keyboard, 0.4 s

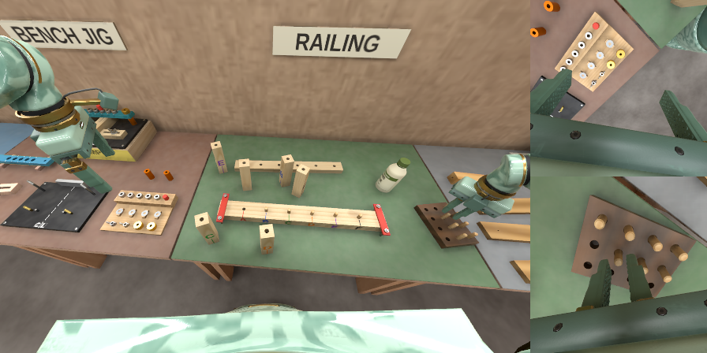R 603 535 277, 0 100 0, 65 0 -76, 21. L -360 312 273, 0 100 -1, 42 -1 -91, 110. Base. Head -1 52. Camera 1417, 0 78 62, 100 0 0

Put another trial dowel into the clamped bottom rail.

R> f14
